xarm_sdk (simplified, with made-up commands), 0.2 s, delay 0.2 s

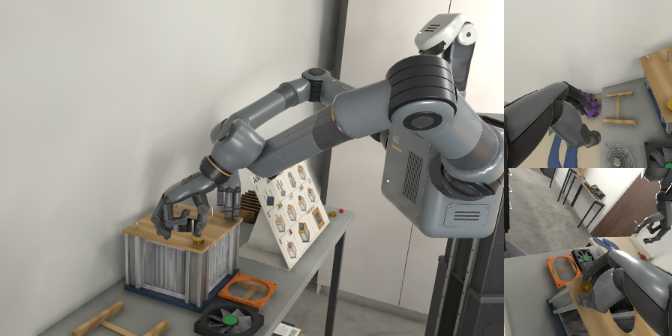R 517 -196 196, 1 -1 -100, -2 100 -1, 25, tips 18 27 124, 26 69 125, 6 67 125, -14 43 56. L 640 119 284, 0 0 -100, -100 2 0, 44, tips 17 -16 124, 26 -77 125, 6 -77 124, -13 -40 67. Base. Camera 618 1022 697, -12 -95 -29, -99 11 6
right.set_servo_cartesian([516.6, -196.5, 195.6, -179.4, 0.5, -178.9])
right.set_gripper_position(217)
right.move_thumb(17.7, 27.1, 123.6)
right.move_index(25.6, 69.4, 125.0)
right.move_middle(5.6, 66.9, 124.6)
right.move_ring(-13.6, 43.0, 56.0)
left.set_servo_cartesian([639.7, 118.7, 283.5, -179.7, 0.0, -91.0])
left.set_gripper_position(393)
left.move_thumb(17.0, -16.3, 123.7)
left.move_index(26.3, -77.3, 124.6)
left.move_middle(5.6, -77.1, 124.2)
left.move_ring(-13.1, -40.3, 66.8)
base.move(0.0, 0.0, 0.0)

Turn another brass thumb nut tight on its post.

right.set_servo_cartesian([516.3, -196.4, 197.5, -179.5, 0.3, -128.8])
right.set_gripper_position(306)
right.move_thumb(17.7, 22.0, 123.6)
right.move_index(25.6, 72.5, 125.0)
right.move_middle(5.6, 71.9, 124.7)
right.move_ring(-13.6, 41.5, 60.5)
left.set_servo_cartesian([640.0, 118.5, 283.3, -179.8, 0.0, -91.0])
left.set_gripper_position(394)
left.move_thumb(16.7, -15.7, 123.7)
left.move_index(26.1, -77.2, 124.6)
left.move_ring(-13.1, -40.3, 66.9)
